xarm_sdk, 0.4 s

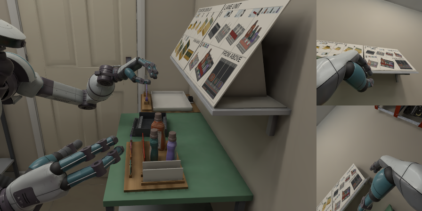R 544 -509 291, 71 68 17, 60 -72 36, 119, tips 21 -14 152, 30 130 154, 6 130 155. L 741 -17 311, 58 -73 -36, -59 -8 -81, 11, tips 22 -43 152, 30 -73 153, 6 -75 153. Camera 602 -949 548, 18 92 -36, 98 -18 2
right.set_servo_cartesian([543.7, -509.2, 291.2, 64.3, -66.7, 157.7])
right.set_gripper_position(850)
right.move_thumb(21.3, -13.5, 151.9)
right.move_index(30.0, 129.5, 153.6)
right.move_middle(5.7, 130.2, 154.5)
left.set_servo_cartesian([741.0, -16.5, 310.9, -113.8, -28.2, -129.6])
left.set_gripper_position(77)
left.move_thumb(22.2, -42.8, 151.8)
left.move_index(29.7, -72.9, 153.1)
left.move_middle(5.7, -75.1, 153.5)

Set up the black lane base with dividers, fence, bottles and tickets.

right.set_servo_cartesian([543.6, -509.4, 291.3, 64.4, -66.7, 157.7])
left.set_servo_cartesian([737.5, -63.3, 289.4, -120.6, -15.6, -135.2])
left.set_gripper_position(133)
left.move_thumb(21.6, -38.2, 153.2)
left.move_index(29.7, -77.7, 154.8)
left.move_middle(6.0, -77.4, 154.2)
